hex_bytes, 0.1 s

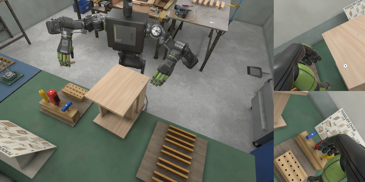R -390 651 769, -9 100 -1, -3 -1 -100, 68, tips 15 5 124, 21 88 126, 4 88 125, -13 88 121, -27 90 109. L 140 625 611, -35 93 -10, 45 26 86, 58, tips 15 -11 125, 21 -84 126, 4 -86 125, -12 -86 121, -28 -84 109. Base. Camera 1778, 4 77 64, 100 -6 0

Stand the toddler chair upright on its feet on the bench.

7FC8068048008008004B680080080080080080080080080080080080080080080079584F86F89B83585083980082E8018007EC7FF80082D8008007EC7FF8017E7803800800800
